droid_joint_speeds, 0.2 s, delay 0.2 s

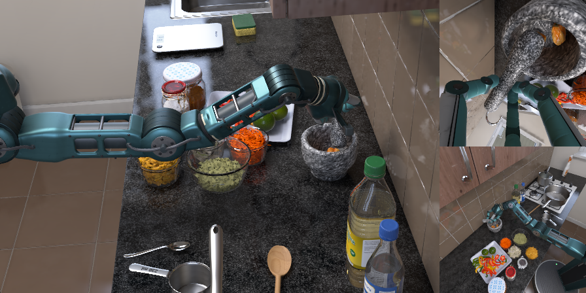R joints 46 79 42 27 -63 -156, 673 -409 1057, 63 30 -72, -56 82 -14, 14, tips 0 -33 151, 5 3 153, -5 3 153. Torso joints 510. Camera -477 -1213 1951, 57 58 -58, 68 -73 -6

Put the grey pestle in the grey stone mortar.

[-0.01, -0.07, -0.02, 0.00, 0.07, -0.04, 0.81, 0.000, 0.000, 0.000, 0.000, 0.000, 0.000, 0.000, 0.000, 0.000, 0.000]
